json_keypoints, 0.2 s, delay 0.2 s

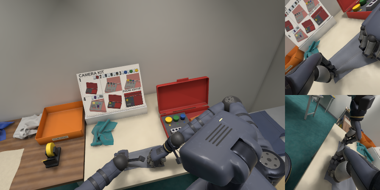R 402 26 13, 1 3 -100, 26 96 3, 17, tips 16 35 121, 21 65 124, 4 68 124, -12 69 121, -28 72 109. L 476 179 28, 0 0 -100, -96 26 0, 0, tips 15 -37 126, 21 -51 126, 2 -49 127, -13 -47 122, -28 -49 109. Base. Camera -77 249 977, 72 -26 -64, -39 -92 -7
{"right": {"points": [401.4, 22.0, 133.1, 397.5, 8.1, 12.6, 407.3, 43.7, 13.8], "thumb": [15.8, 34.8, 121.4], "index": [20.6, 65.0, 123.9], "middle": [4.4, 68.3, 123.8], "ring": [-12.2, 69.5, 121.4], "little": [-27.7, 71.5, 109.4]}, "left": {"points": [475.7, 179.5, 148.0, 466.2, 182.0, 28.0, 485.5, 176.7, 28.0], "thumb": [14.6, -37.2, 125.5], "index": [20.9, -51.2, 125.9], "middle": [2.5, -49.3, 126.7], "ring": [-12.6, -47.0, 121.9], "little": [-28.1, -49.1, 109.5]}, "base": [0.0, 0.0, 0.000]}

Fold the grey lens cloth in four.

{"right": {"points": [401.1, 21.4, 130.2, 396.4, 5.6, 9.6, 407.0, 44.3, 10.8], "thumb": [15.6, 35.6, 122.1], "index": [21.2, 65.0, 124.3], "middle": [3.7, 67.9, 124.4], "ring": [-12.3, 64.7, 121.4], "little": [-27.8, 67.5, 109.3]}, "left": {"points": [476.1, 179.5, 147.8, 466.6, 182.1, 27.8, 485.9, 176.8, 27.8], "thumb": [19.7, -76.6, 105.7], "index": [19.0, -29.6, 116.3], "middle": [5.2, -37.2, 120.0], "ring": [-12.6, -47.8, 121.9], "little": [-27.6, -49.4, 109.4]}, "base": [-0.1, 0.0, 0.000]}
